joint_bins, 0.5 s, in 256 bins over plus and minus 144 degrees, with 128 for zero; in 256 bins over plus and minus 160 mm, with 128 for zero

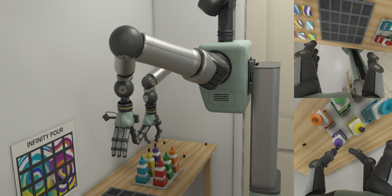R joints 91 38 -115 108 -67 -6 106, 469 -186 992, -1 0 -100, 59 80 0, 30, tips 0 -25 147, 23 102 129, 0 22 146, -23 103 129. L joints 127 54 -133 134 -68 7 -107, 393 275 1125, 0 0 -100, 0 -100 0, 126, tips 0 76 145, 23 -74 147, 0 -74 147, -23 -74 147. Torso joints 907. Base. Camera -159 1394 1575, 37 -91 -20, -93 -37 -4

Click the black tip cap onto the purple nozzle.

126 130 127 128 129 126 127 56 128 129 127 128 128 128 128 128 128 128 128 128 128 128 128 128 128 128 128 255 128 128 128 128 128 128 128 128 128 128 128 128 128 128 128 128
